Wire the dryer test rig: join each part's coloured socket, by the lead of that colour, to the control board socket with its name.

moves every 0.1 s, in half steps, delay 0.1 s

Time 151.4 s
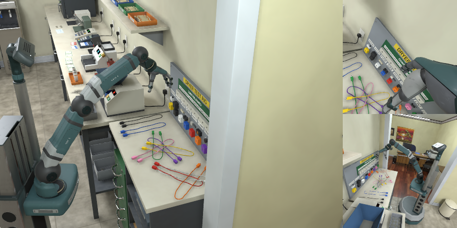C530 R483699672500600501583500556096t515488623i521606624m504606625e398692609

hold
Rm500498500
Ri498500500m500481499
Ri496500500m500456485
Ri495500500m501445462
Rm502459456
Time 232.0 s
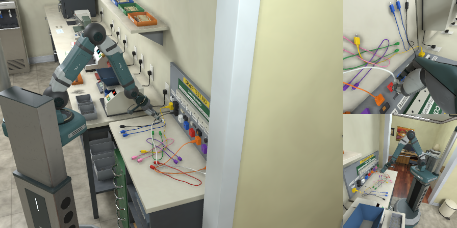C530 R483747673575559472496547588002t515536624i516560625m507545562e413620645

hold
hold
R498506516500496500500
R497514537498490500500
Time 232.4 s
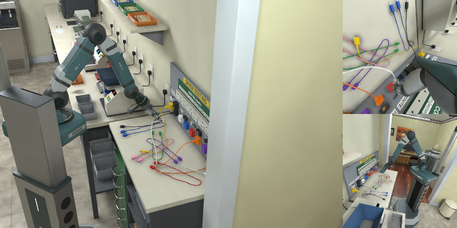C530 R483747674576559473495547588002t516536624i516560625m507545562e413621646

R495524563498484500500
R494532582496482501500
R494538596496478501500
R497542602496478501500i502488495m500500501
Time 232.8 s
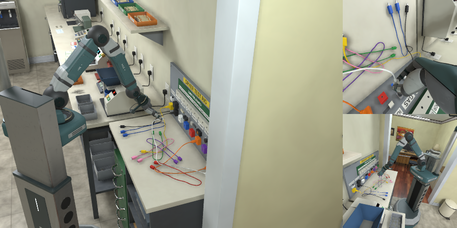C530 R482754690579559481483550585002t516536624i516560625m507545562e416627655

R511546601498482500500t501514495i502485494
R527550597498486500500t501517494i502483493
R539552585500490500500t502519493i503481493
R543552572t502522491i504479491
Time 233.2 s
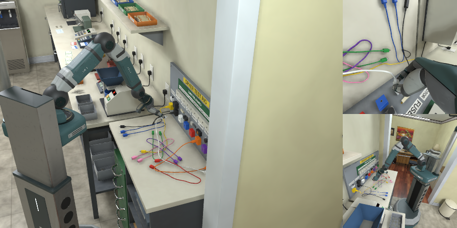C530 R488764710580559488475551582001t515536624i516559625m507545563e421640666

R542546548t503524490i505477489
R536538527
R528524514500502500500
R520514509t503521492i504480492
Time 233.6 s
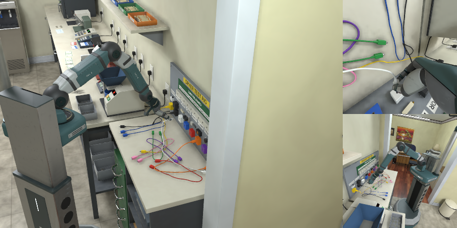C530 R496773717580559488474551582001t515536624i516559625m507545563e426652670

R511506506t501513496i502487496m500500499
R505502503t501510497i501490497
R502500502t501509497
Ri502489496
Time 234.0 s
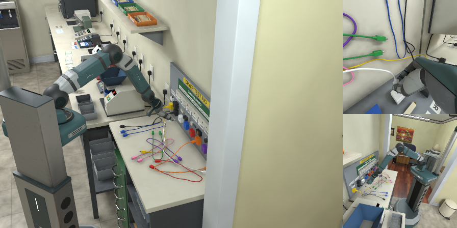C530 R498774718580559488475551582002t515536624i516560625m507545562e426653670

hold
hold
R504500501
R510502502
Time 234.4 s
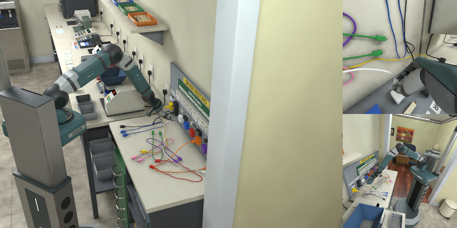C530 R498774718580559488475551582002t515535624i516559625m507545562e427654671

R517502506
R521500507
R519500505500500498500
R515500504
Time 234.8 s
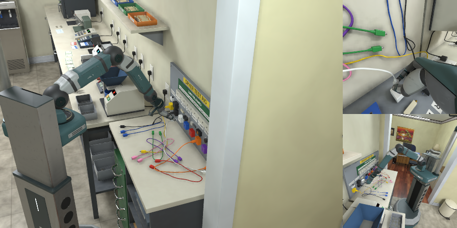C530 R502774719580558488475551582002t515535624i516559625m507545562e428656671

R511500504
R509500505
R507500503498500500500
R507498503
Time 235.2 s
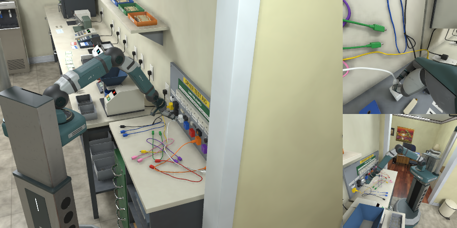C530 R504774720580558488475552582002t515535624i516559625m507545562e428657671

R509498503498498500500
R509498503498498500500t502514496i502488496m500500501
R507498503498498500500t501516495i502486495
Rt501519493i502483493
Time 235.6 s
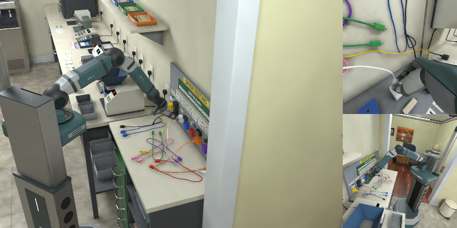C530 R505774720580558488474553581002t517535624i516559625m507545562e429658671

Rt501520492i503480492
Rt501523491i504478491
Rt502526489i505475488
R509498503t502527488i505473487
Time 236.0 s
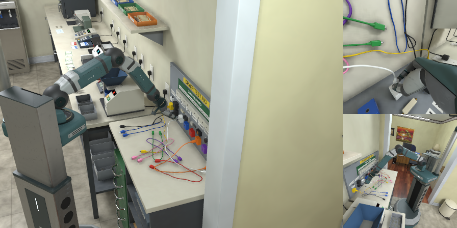C530 R505774721580558488474553580001t517536624i517559625m507545563e429658671

R510498502498498500500t502528487
R515498504496496501500
R519496505496496501500
R519498505496496501500
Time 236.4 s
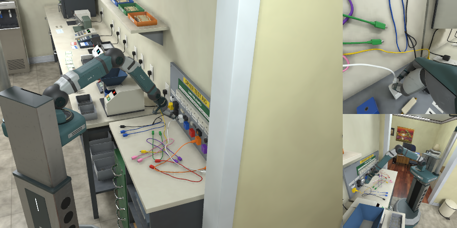C530 R506773721580558488472555579000t517537624i517559625m507545563e429658671

R519498503496496499500
R519498503
Rt500526488i505472486
Rt500527487
R519498503
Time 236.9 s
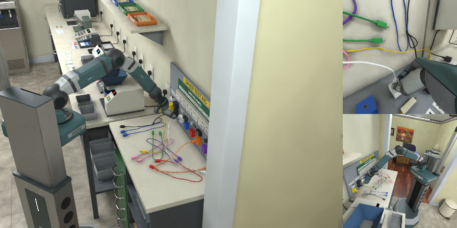C530 R507773721580559488470557576000t518537624i516559625m507545563e429659671

hold
hold
R510498502506504497500
R500500502510508497500
R498500500510508497500
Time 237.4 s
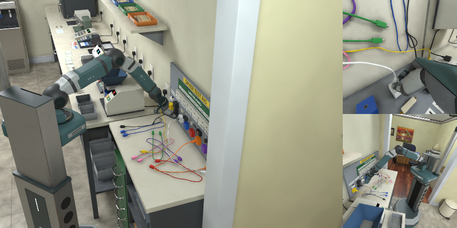C530 R507773721580558488472555579000t518537623i516560625m507545563e429659671

R496500499
R496500499504502499500
hold
hold
